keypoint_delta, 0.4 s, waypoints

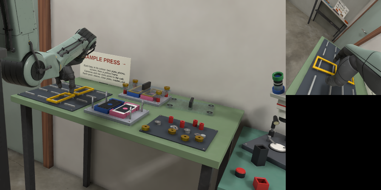R -314 365 1150, 4 100 8, -78 -2 62, 40, tips 20 15 149, 19 97 150, 8 52 89, -14 49 79. Camera 431, 3 31 95, 100 -8 0

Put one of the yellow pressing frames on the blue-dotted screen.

R481510508509499509486500490t500500500i501500500m500500500r500500500
